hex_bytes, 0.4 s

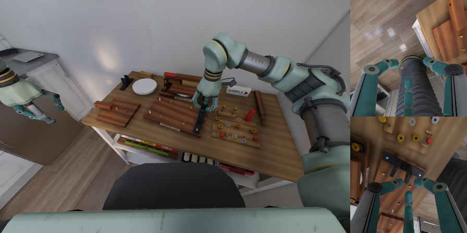R 135 379 382, 2 100 4, -42 5 -91, 28, tips 0 -22 146, 19 11 147, -19 11 146. L -484 345 292, 0 100 -1, 28 0 96, 57, tips 0 44 147, 28 -16 147, -28 -16 147. Base. Camera 553, 0 77 64, 100 0 0

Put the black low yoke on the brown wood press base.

800800800800800800CEA800800800800800800800800800800800800800800800C9B8007407F47C18277F583F8277F580080D7F9
